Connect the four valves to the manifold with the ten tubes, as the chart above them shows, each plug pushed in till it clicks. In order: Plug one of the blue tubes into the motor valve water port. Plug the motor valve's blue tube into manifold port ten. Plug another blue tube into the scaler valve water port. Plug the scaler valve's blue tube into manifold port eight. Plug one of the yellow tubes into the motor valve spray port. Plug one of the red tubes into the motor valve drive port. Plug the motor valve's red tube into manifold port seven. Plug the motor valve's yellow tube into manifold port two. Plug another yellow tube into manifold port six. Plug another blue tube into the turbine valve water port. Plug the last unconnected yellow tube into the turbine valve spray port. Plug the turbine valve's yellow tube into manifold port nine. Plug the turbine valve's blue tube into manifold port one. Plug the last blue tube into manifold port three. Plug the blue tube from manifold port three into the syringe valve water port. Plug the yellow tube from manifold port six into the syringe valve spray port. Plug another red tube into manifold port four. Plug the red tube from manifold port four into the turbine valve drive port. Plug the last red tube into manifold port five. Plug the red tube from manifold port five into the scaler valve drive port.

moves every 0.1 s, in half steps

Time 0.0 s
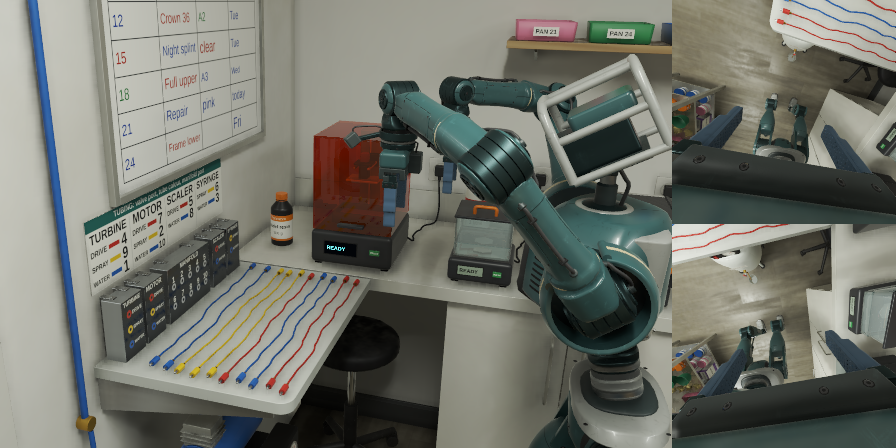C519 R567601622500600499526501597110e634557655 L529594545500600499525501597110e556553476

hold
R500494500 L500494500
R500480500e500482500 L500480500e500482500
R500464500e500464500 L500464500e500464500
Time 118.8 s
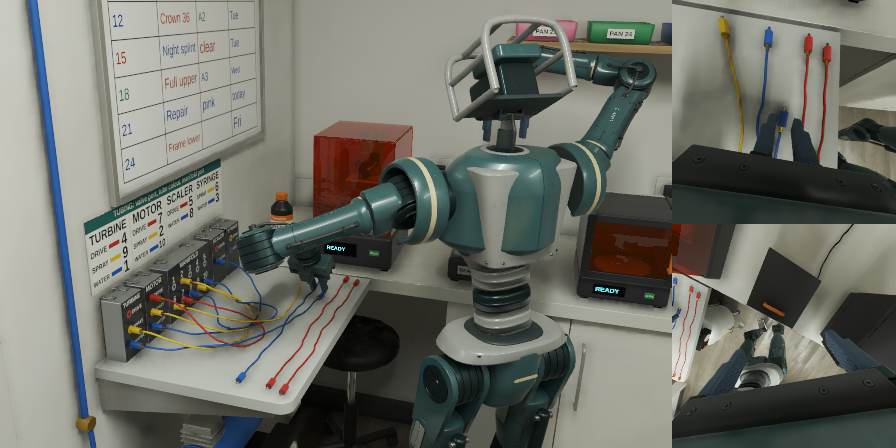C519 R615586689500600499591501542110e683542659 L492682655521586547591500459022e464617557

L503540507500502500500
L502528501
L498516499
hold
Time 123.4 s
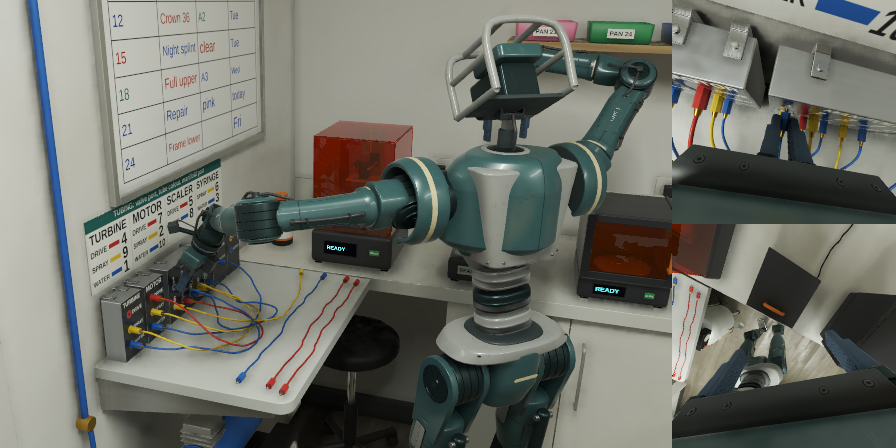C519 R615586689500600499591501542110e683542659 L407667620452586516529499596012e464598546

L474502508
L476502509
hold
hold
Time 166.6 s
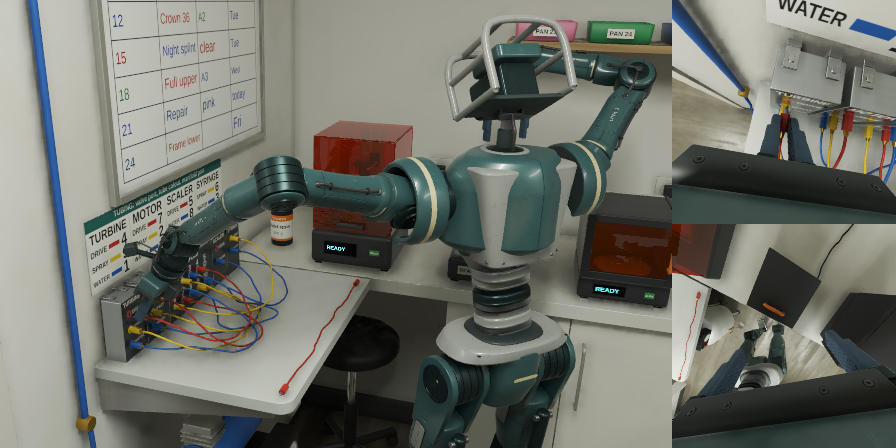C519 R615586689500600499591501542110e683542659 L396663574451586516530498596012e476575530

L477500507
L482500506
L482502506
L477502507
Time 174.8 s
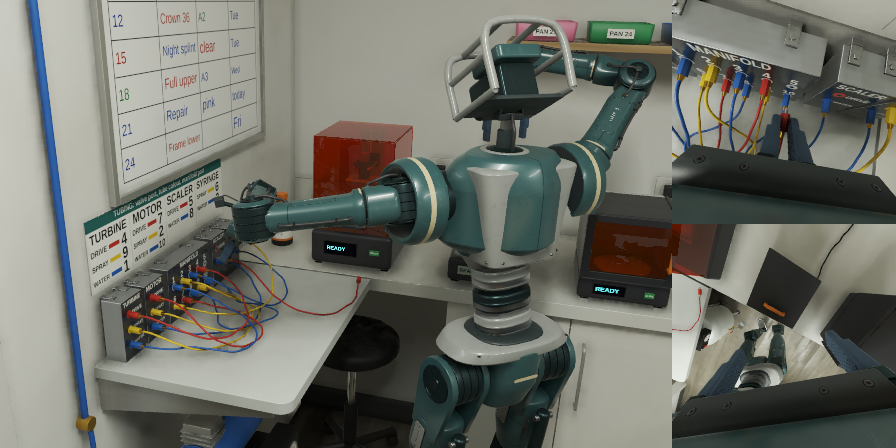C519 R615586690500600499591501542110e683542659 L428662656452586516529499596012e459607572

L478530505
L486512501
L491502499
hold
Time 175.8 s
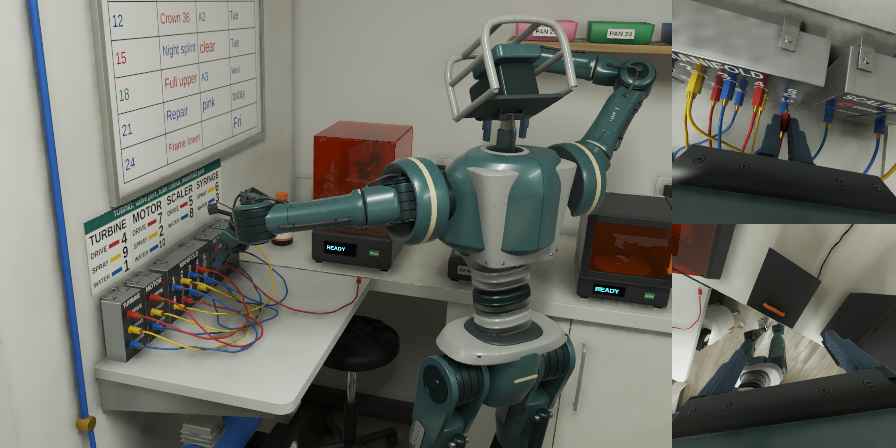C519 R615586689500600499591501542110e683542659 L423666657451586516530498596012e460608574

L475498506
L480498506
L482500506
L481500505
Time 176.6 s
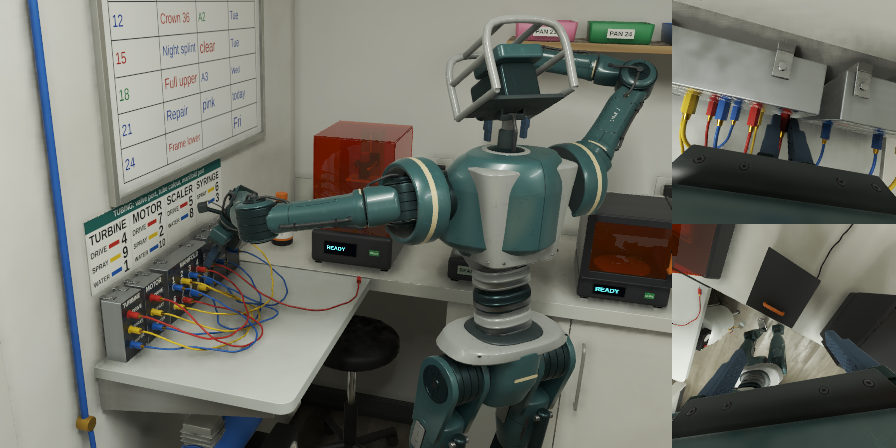C519 R615586689500600499591501542110e683542659 L418666659453587516530499595012e460609577

hold
L493500500
L501500498
L504500498
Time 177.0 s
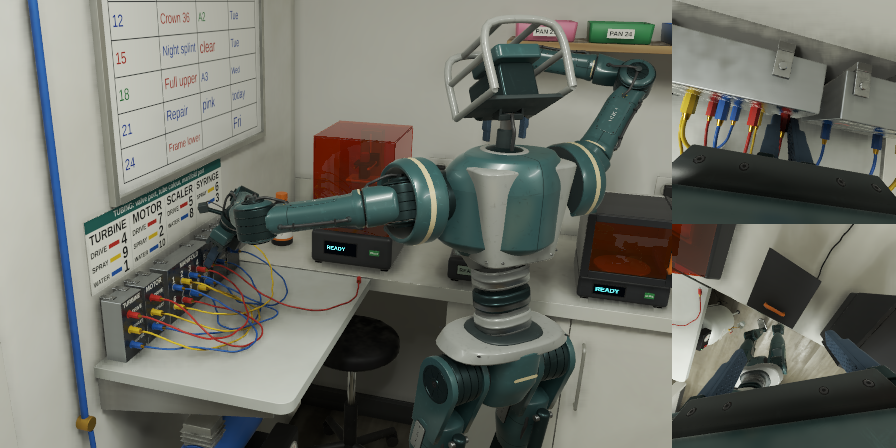C519 R614586690500600499591501542110e683542659 L418666659452586517530498595012e460609576

hold
hold
hold
L504500498500500500510
hold
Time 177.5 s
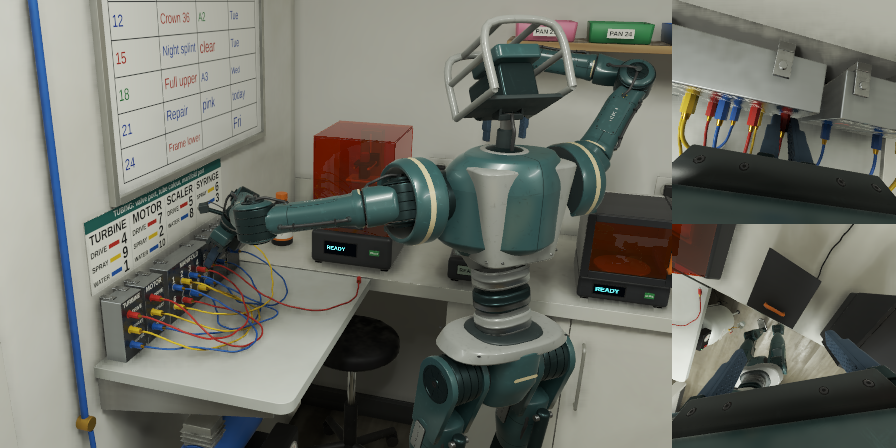C519 R614586690500600499591501542110e683542659 L418666659451585517530498595012e460609576

hold
hold
hold
hold
hold
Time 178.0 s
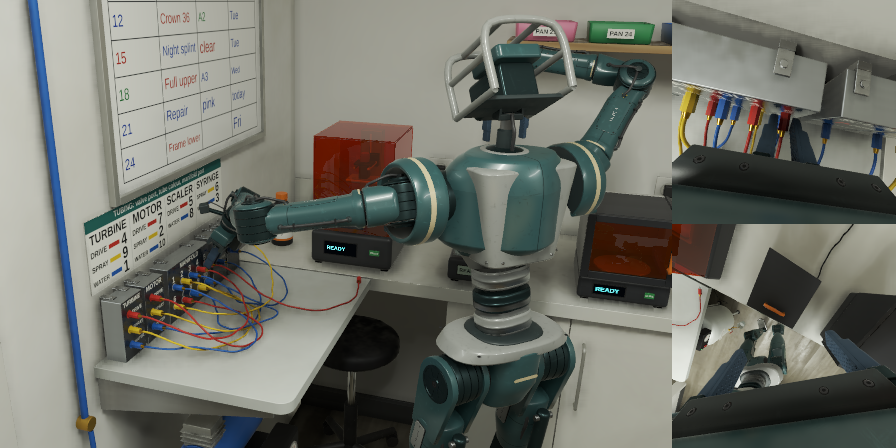C519 R615586689500600499591501542110e683542659 L418666658451586517530498595022e460609575

hold
L503496499
L516480496498502499500
L539462493500506500500
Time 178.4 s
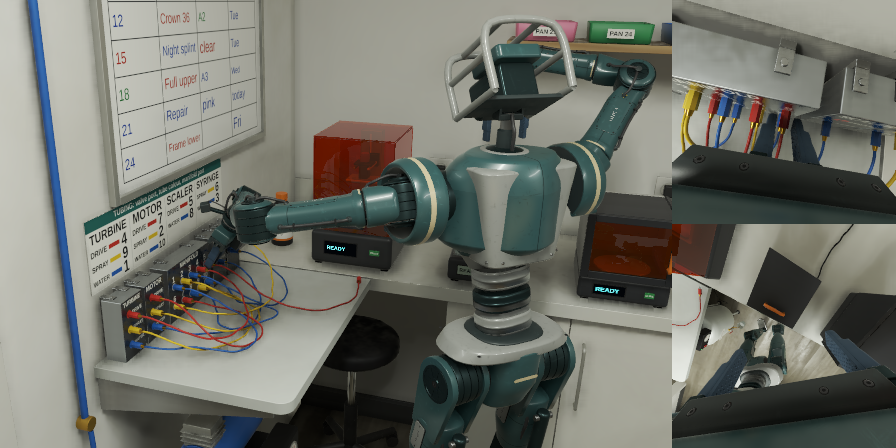C519 R615586690500600499591501542110e683542659 L419666658451586517530498595022e460608575

L571460499500518500500
L597470505500532500500e499482471
L615482516498542499500e499486478
L620490519498546499500e500494488
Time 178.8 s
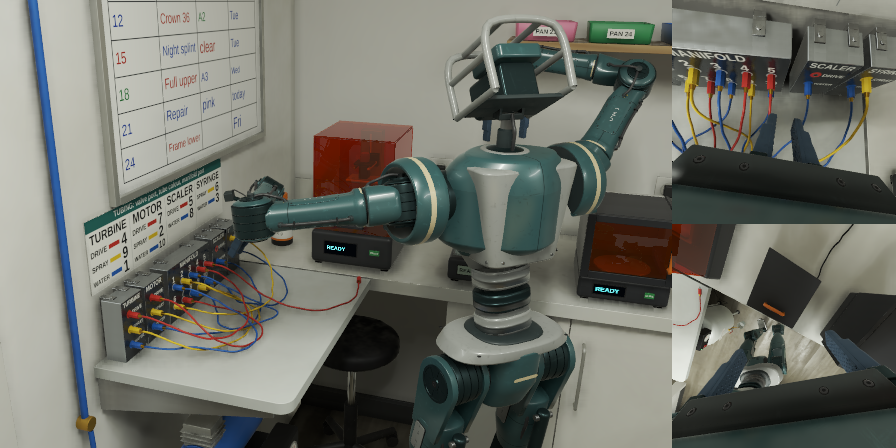C519 R615586689500600499591501542110e683542659 L435658658454585525545498589022e459605569

L624498523498546499500e499500497
L622502527501546498500
L621508531501546498500
L620512533500546500500
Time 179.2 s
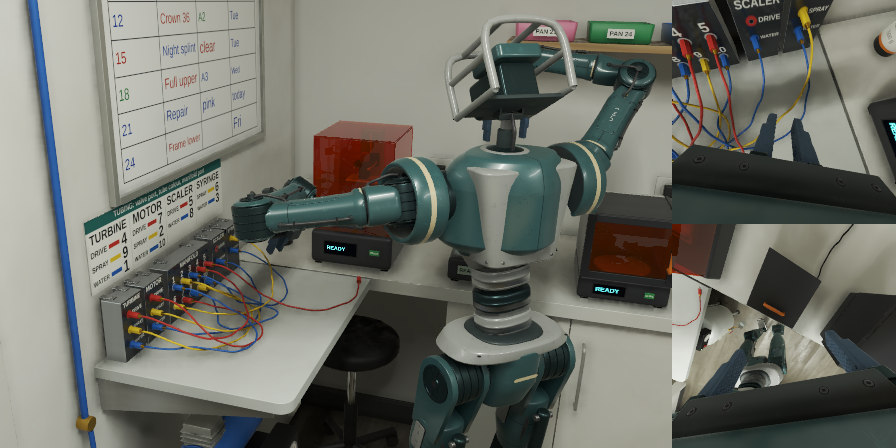C519 R615586689500600499591501542110e683542659 L464658664467585540575498566022e459606571

L621514536500544500500
L618514534500544500500
L617520531498544499500e506518553
L613524526498544499500e507514554
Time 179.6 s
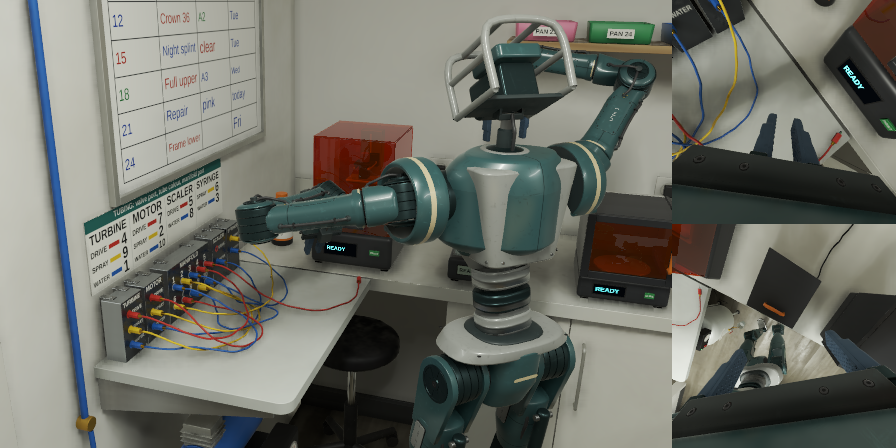C519 R615586689500600499591501542110e683542659 L490661671481586548592499538022e460610581

L610530520500542500500
L604538514500540500500
L598544508501540498500
L588546509501538498500
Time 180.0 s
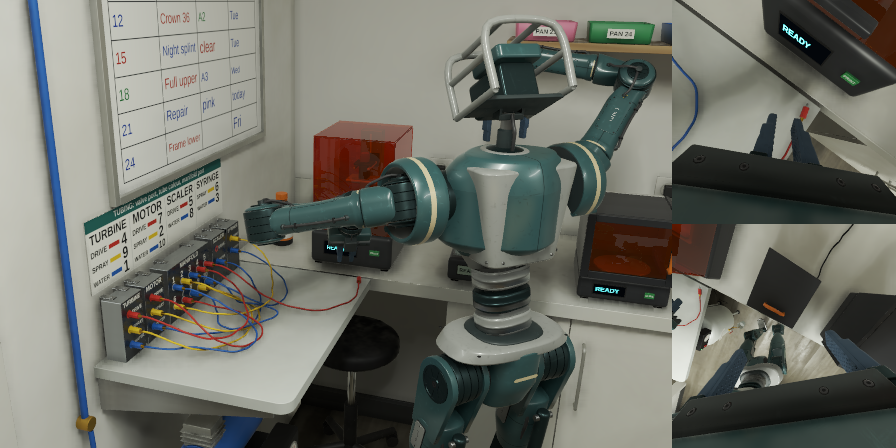C519 R615586690500600499591501542110e683542659 L512669675496585552600500509022e463616591

L560546520500528500500
L527540533500518500500
L507526527
L501512514
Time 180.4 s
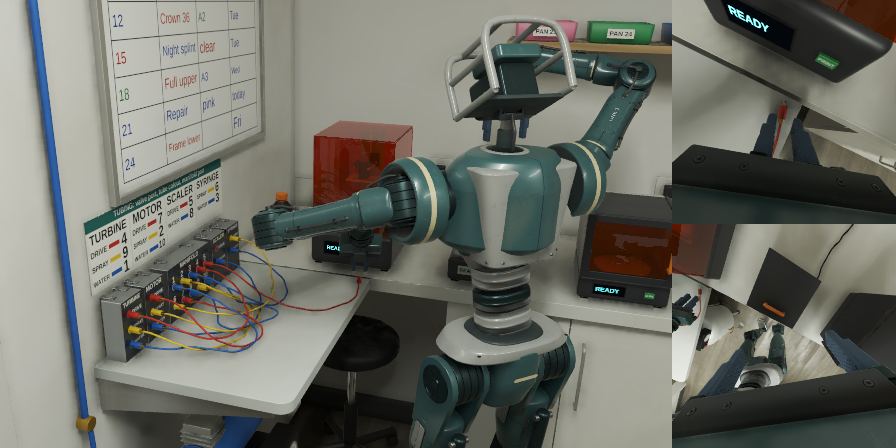C519 R615586690500600499591501542110e683542659 L520677680503586552600500494022e466620597

hold
hold
hold
L500522512500502500500
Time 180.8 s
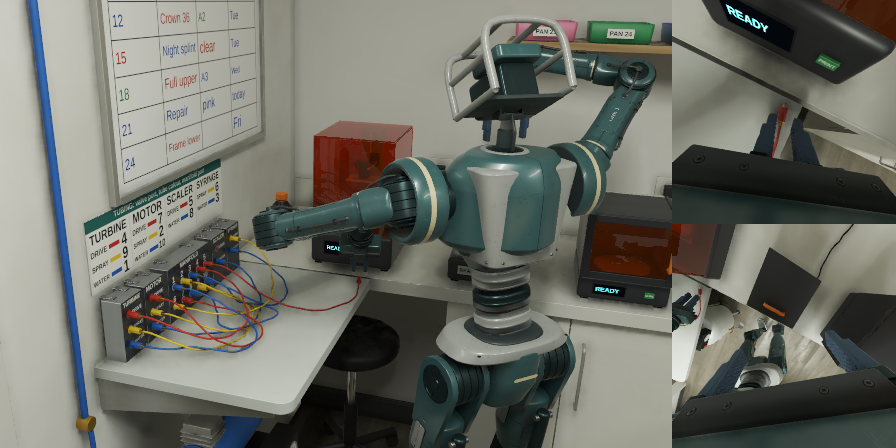C519 R615586689500600499591501542110e683542659 L520678681504585552600499494022e467621598

L500542519
L501546514500502500500
L499536506e506508506
L500524500
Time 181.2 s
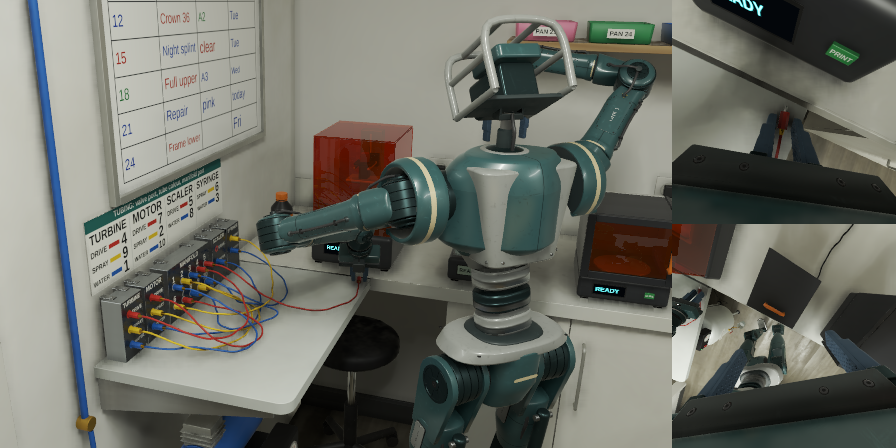C519 R615586690500600499591501542110e683542659 L520686683504585552600500493022e468624599

L500514500500500500500
L501508498
hold
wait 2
L500502500500500500478
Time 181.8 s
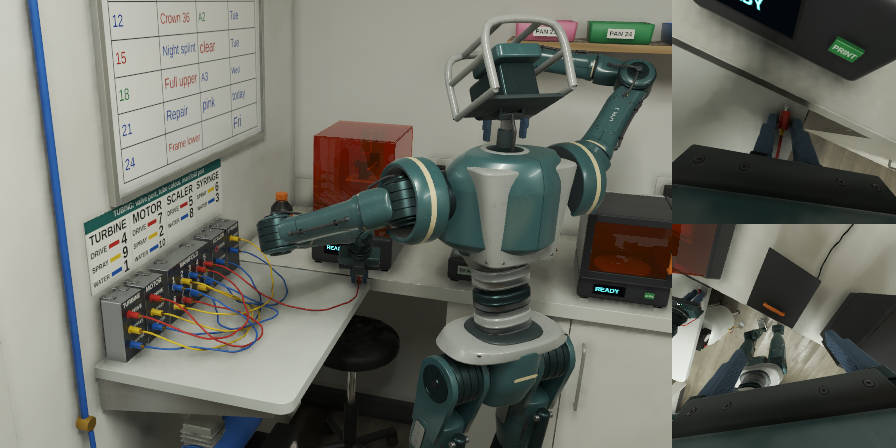C519 R615586689500600499591501542110e683542659 L520687683504585552600499493022e469624600

hold
L497500501
hold
L497496501
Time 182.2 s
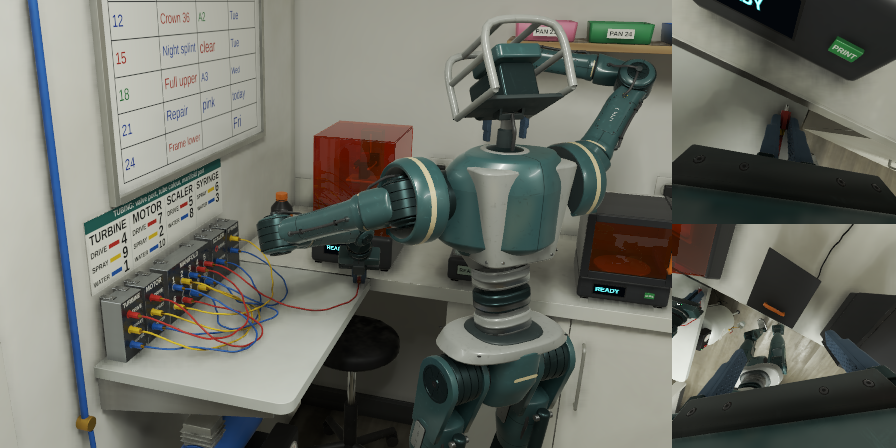C519 R615586689500600499591501542110e683542659 L520687683505585552600499493012e469624599

L497472501500496500500
L493442500500490500500
L473420498500478500500
L452406494500466500500
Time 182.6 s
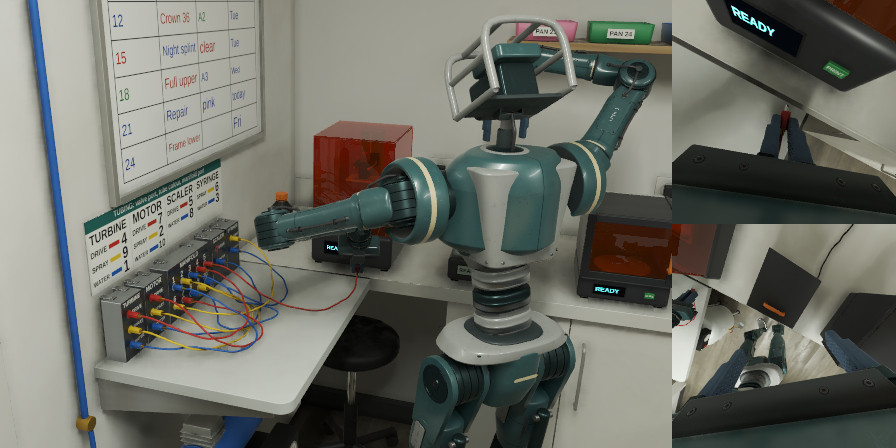C519 R615586690500600499591501542110e683542659 L517677683500585552600499501012e467621599

L437402492500458500500
L430402493500454500500e483450490
L421412492498454499500e483452485
L408422489500454500500
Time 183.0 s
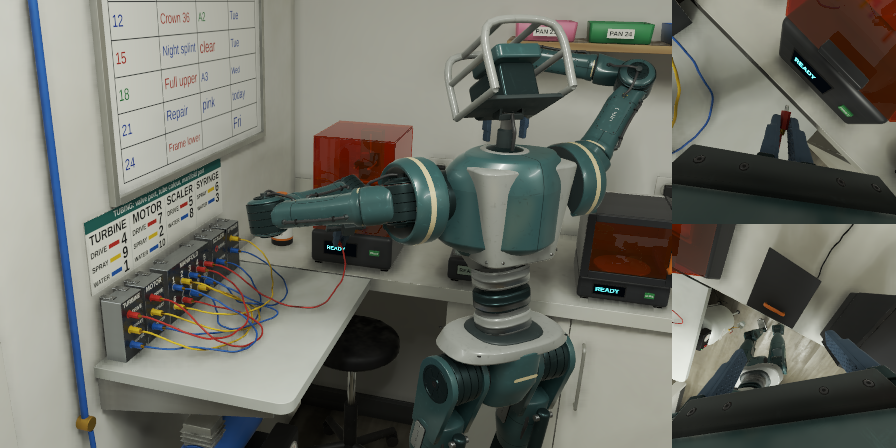C519 R615586690500600499591501542110e683542659 L503657681485585550595498532012e463611595

L394448485499454502500
L382472482499452502500
L373488482500452500500
L371498481500452500500
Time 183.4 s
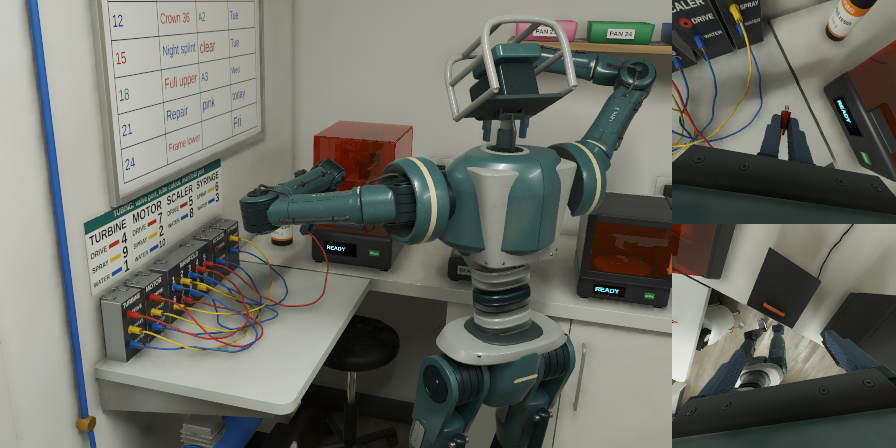C519 R615586690500600499591501542110e683542659 L478649678469586541578498563012e461607588

L373504482500454500500e494488475
L379510483499454502500
L383514485499456502500
L389522487500458500500
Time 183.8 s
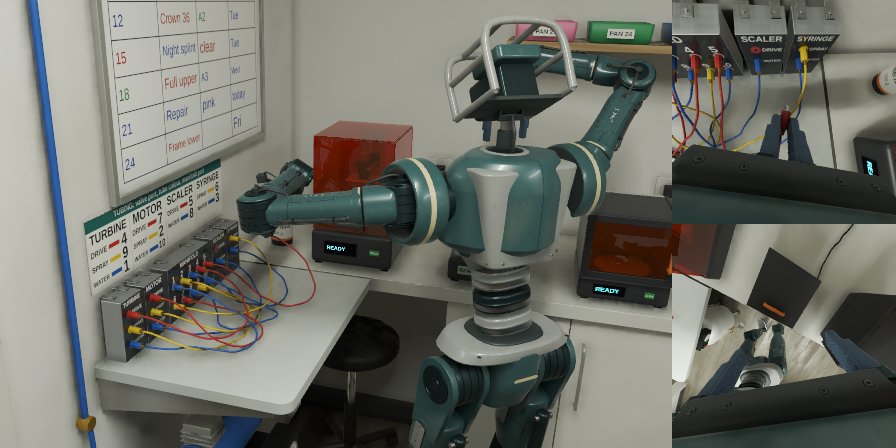C519 R615586689500600499591501542110e683543659 L455650674459586530556499583012e460606585

L397530489502460501500
L411538493501464503500
L434544500499478502500
L459544506500492500500
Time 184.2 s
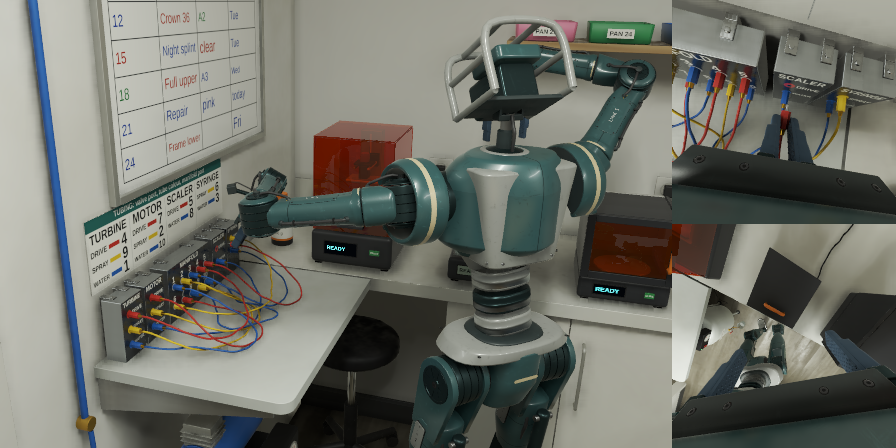C519 R615586689500600499591501542110e683543659 L434657672452586517531499595012e461609588

L479530508
L487512506
hold
L499498502
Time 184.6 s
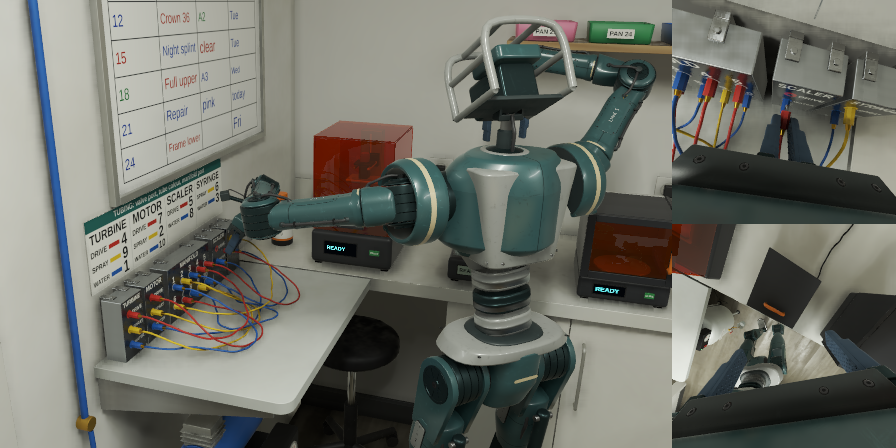C519 R615586689500600499591501542110e683543659 L430663673452586516530498595012e461611589

hold
hold
L492500502
L482498506
